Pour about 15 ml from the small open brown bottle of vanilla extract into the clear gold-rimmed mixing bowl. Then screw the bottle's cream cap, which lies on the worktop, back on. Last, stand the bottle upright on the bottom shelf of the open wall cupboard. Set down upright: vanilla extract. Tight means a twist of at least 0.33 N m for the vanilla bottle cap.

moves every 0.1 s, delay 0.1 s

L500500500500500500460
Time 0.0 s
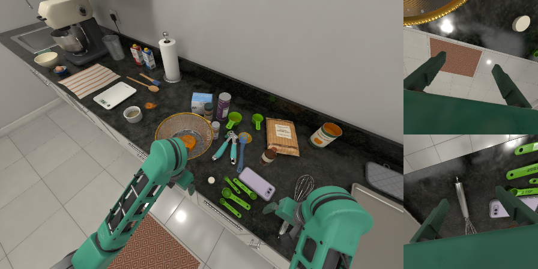C556 R568647257500600500419500558104e530619178 L479647289500600500581500442104e422619223 E535555

R504499499499499498500 L503500501500500500460
R510498498498498494500 L507500501500499500460
R521496497497496488500 L514500503500498500500
R533494495495494482500 L521500505500497500460e511495511
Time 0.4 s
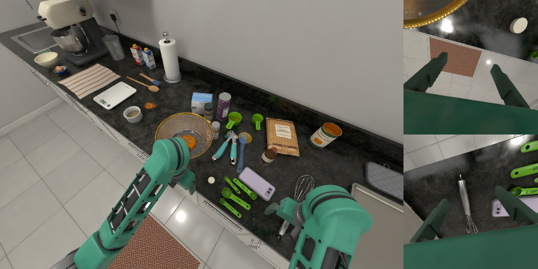C556 R571646257506600498418506556104e530619179 L481647290500600500582500442093e423619223 E535555

R543489494492491475500 L529500507500497500466e515492515
R550484494491489470500 L535500508500497500500e519492517
R552481495490488468500 L537500508500496500500e521493518
R550477497490487468500 L538499508500495499500e522492518
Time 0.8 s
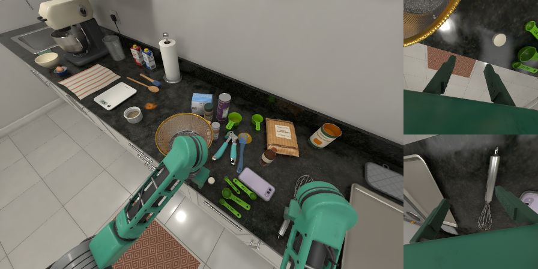C556 R589642254542590491420542542104e529620179 L493648292499600500584500446057e429617230 E535555

R546471502490487468500 L535499508501496499500
R542468505489486468500 L531500507501497499500
R537465509488485468500 L524500505500497499500
R532465512488484469500 L516500504
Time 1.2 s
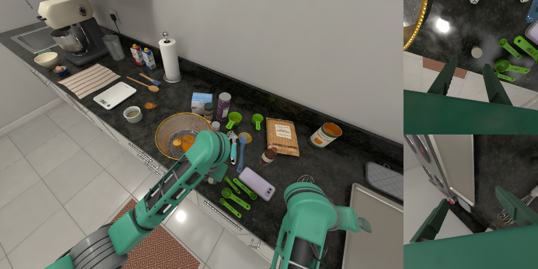C556 R608629255579561491441579519104e527623178 L507647295500600500587500451055e438614237 E535555

R526463516488483469500 L509500502500499500500
R521463520488482470500
R514463524487481471500
R508465527486481472500
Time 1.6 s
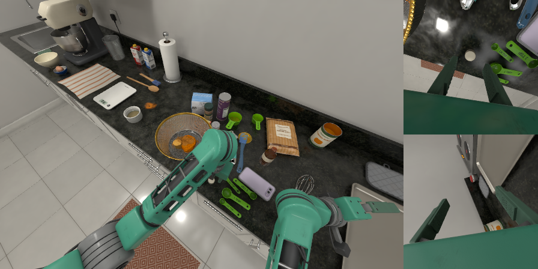C556 R618616261596527502473596496104e526627175 L511647296500600500588500453055e442614239 E535555

R501469529486481472500
R496473532486480473500
R490478534484479474500
R485482535483478475500
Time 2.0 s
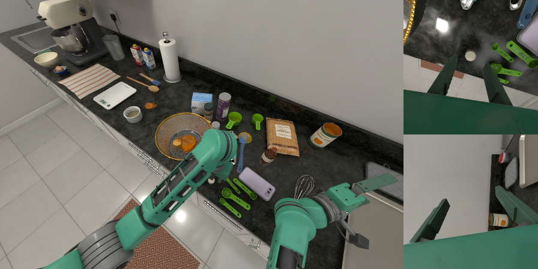C556 R619601275594488531521594472104e525629170 L510647296500600500588500453055e442614239 E535555

R480489535483478476500
R476495535482477477500
R472502535481477478500
R469508533481476479500e499500493
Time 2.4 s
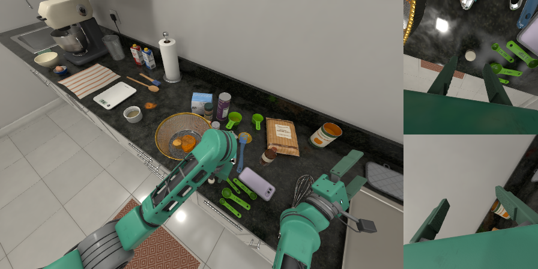C556 R611597288576472558555575464104e524631166 L510647296500600500588500453055e442614239 E535555

R468516530480476480500
R467524527478477481500
R466530522478477482500
R465534517478477483500
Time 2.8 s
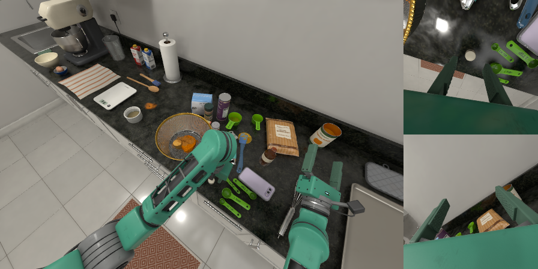C556 R597605302540478589587541471104e524634164 L510648296500600500588500452055e442615239 E535555

R465540512477476483500
R466546508476477484500
R470545503477479486500
R475543499479481488500
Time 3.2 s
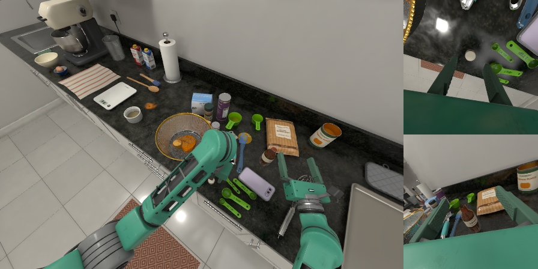C556 R584619306510500599598515490104e526635165 L510648296500600500588500452055e442615239 E535555

R482534498484485491500
R488524498489490494500
R493514499493494496500
hold
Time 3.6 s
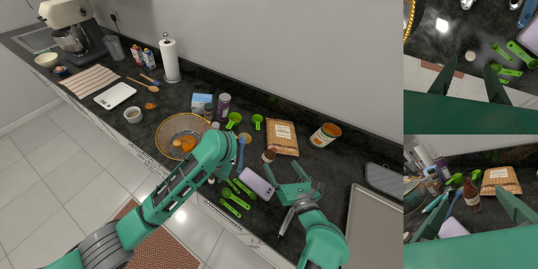C556 R576634306491523597600501509104e528634168 L510648296500600500588500452055e442615239 E535555

hold
R500501500500500501471 L500500500500500500487
R499503502 L500503500
R498506506 L500507500
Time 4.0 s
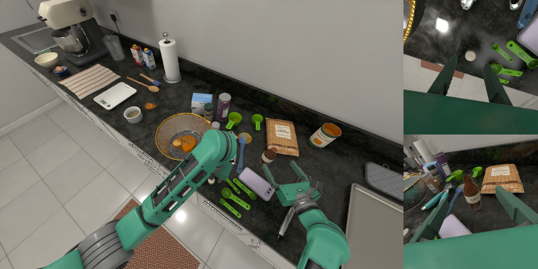C556 R575635306489526596599500511104e528634168 L510648296500600500588500452055e442615239 E535555

R496510512 L500512500
R495515517 L500516501
R495518521500501500500 L500520500
R495519523 L500521500
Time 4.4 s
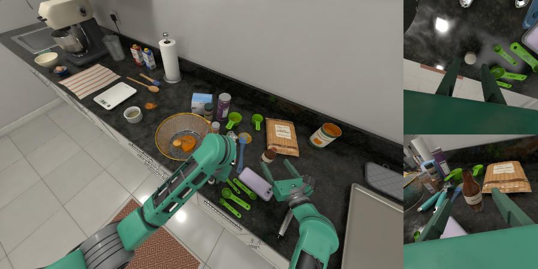C556 R574640311489526596599501511083e529634171 L510653296500600500588500453042e441617239 E535555

R495517523 L499520500
R496512522 L500516500500500499500
R497509518 L500513500
R498505515 L500509500
